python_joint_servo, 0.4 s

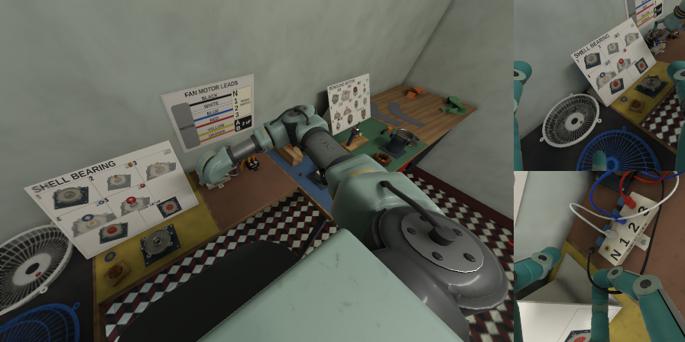R joints 82 29 -109 103 59 -80 -62, 605 -127 126, 63 -2 -78, -78 3 -63, 28, tips 0 -52 147, 3 0 142, -9 6 145. L joints -31 45 79 110 -89 101 -153, 283 511 375, 80 -54 -25, -50 -84 21, 142, tips 0 82 147, 71 -41 147, -71 -41 147. Torso joints 444. Base. Head -33 48. Camera 91 -41 677, 57 -37 -74, -54 -84 0
right.servo_j([1.434, 0.510, -1.895, 1.800, 1.022, -1.397, -1.087])
right.gripper.move(0.028)
right.move_thumb(0.000, -0.052, 0.147)
right.move_index(0.003, 0.000, 0.142)
right.move_middle(-0.009, 0.006, 0.145)
left.servo_j([-0.549, 0.790, 1.374, 1.919, -1.560, 1.755, -2.663])
left.gripper.move(0.142)
left.move_thumb(0.000, 0.082, 0.147)
left.move_index(0.071, -0.041, 0.147)
left.move_middle(-0.071, -0.041, 0.147)
torso.move(0.444)
base.move(0.000, 0.000, 0.000)
head.move(-0.572, 0.829)

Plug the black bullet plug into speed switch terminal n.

right.servo_j([1.438, 0.554, -1.915, 2.021, 1.037, -1.577, -0.902])
right.gripper.move(0.025)
right.move_thumb(0.000, -0.052, 0.146)
right.move_index(0.001, 0.000, 0.141)
right.move_middle(-0.006, 0.006, 0.144)
head.move(-0.570, 0.829)
